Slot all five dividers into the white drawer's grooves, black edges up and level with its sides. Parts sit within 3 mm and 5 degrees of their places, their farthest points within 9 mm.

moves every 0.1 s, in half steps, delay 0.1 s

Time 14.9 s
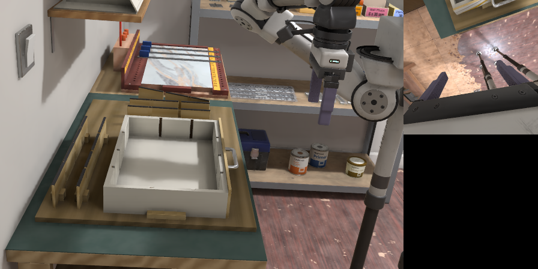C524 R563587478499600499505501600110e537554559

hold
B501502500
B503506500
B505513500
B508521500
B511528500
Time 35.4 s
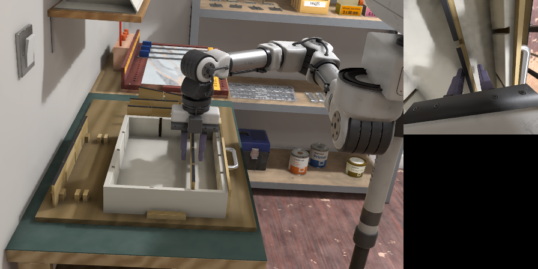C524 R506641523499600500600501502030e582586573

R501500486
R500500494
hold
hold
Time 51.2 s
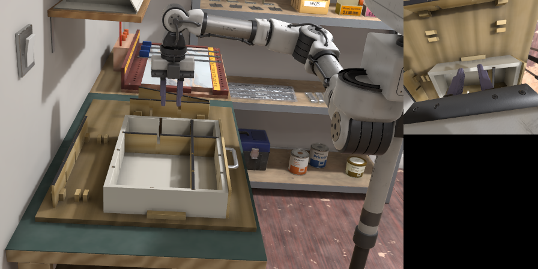C524 R490624573500600499600500505030e579577571

R496500558502582500500
R496498558500582500500
R497500560500582500500
R497498560502582500500
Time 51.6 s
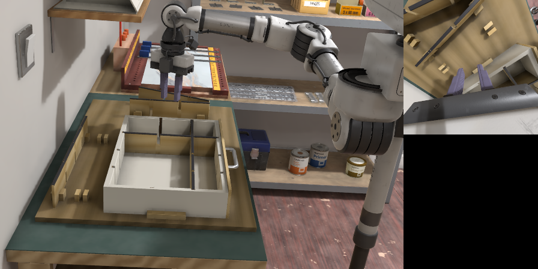C524 R490624584500600499587500450030e578576571

R496500558502582500500
R496500558502582502500
R496502558500578502500
R498504554500574500500
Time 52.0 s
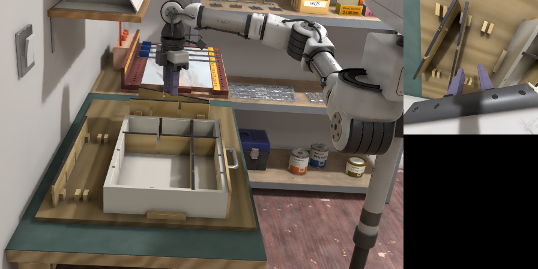C524 R489625596500600500546500411030e575575570

R497514544500562500500
R497524534502548500500
R498526522502530500500
R499518514502518500500
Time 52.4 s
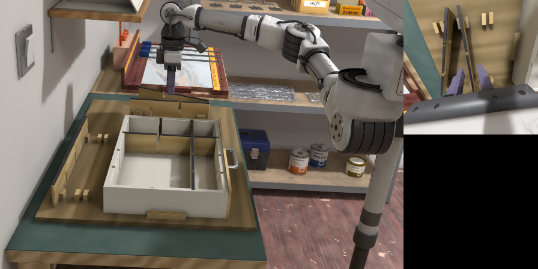C524 R489628604500600500507500400030e571576570

R500510506
hold
hold
hold
R500514500
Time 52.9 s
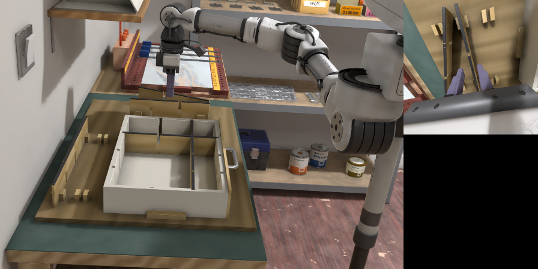C524 R489630606500600501502501400030e571577570

R500532498
R500560498498500500500
R502578498
R502572500
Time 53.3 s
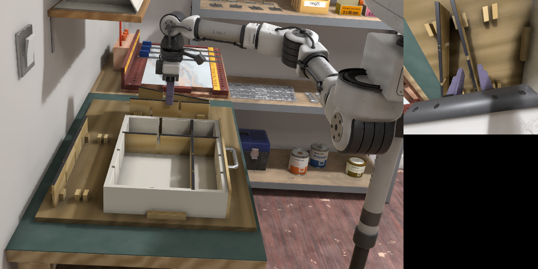C524 R489638605500600500502500400030e571580571

R500550498
R500522498
hold
hold
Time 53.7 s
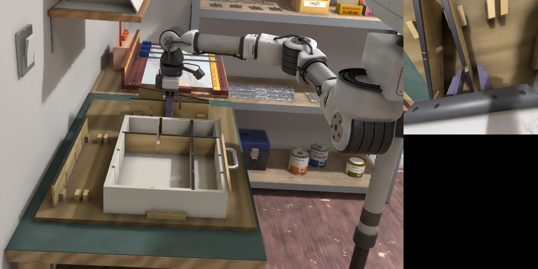C524 R489647605500600500502500400030e572585572

hold
hold
R500500500500500500470
hold
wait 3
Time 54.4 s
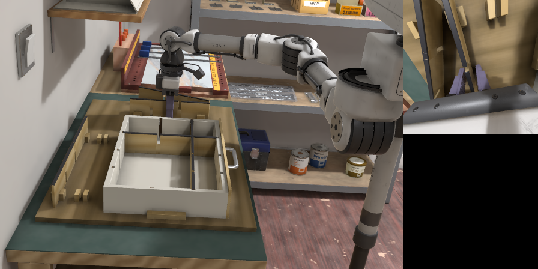C524 R489647605500600500502500400016e572585572

hold
R500498500
R500492500
R500478500
R500454500
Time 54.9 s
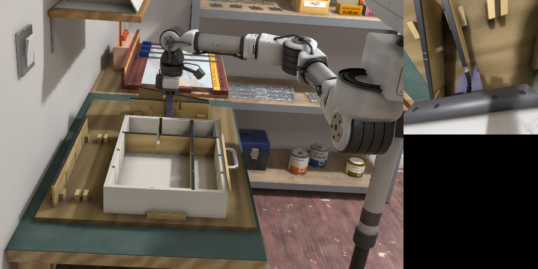C524 R489646605500600500502500400005e572585572

R500430500
R498410498500498500500
R498402496500496500500
R499418486500486500500
